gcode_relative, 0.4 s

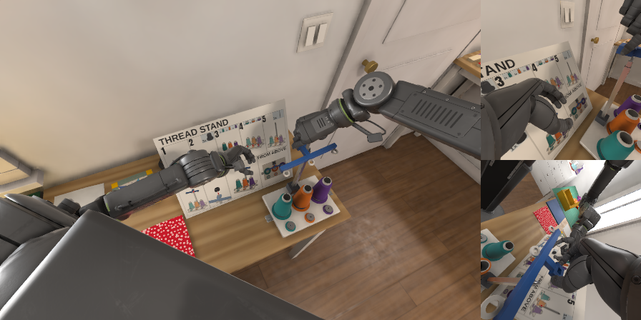R 510 22 286, 24 25 -94, -72 69 0, 9, tips 12 25 104, 13 55 105, 5 37 53, -8 36 47, -18 35 42. L 450 136 194, 21 -58 -79, -94 -34 0, 27, tips 13 -19 104, 20 -59 105, 5 -59 105, -8 -34 56, -18 -33 50. Base. Head 23 56. Camera 120 29 741, 51 22 -83, 39 -92 0

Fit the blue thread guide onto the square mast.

T1 G91 G1 X0.4 Y0.1 Z-0.1 A0.0 B0.0 C0.0 S0.0
T1 M100 (thumb) -0.9 -15.0 8.0
T1 M100 (index) -3.1 14.2 8.1
T1 M100 (middle) 0.0 1.0 -0.9
T1 M100 (ring) 0.1 -0.2 -0.9
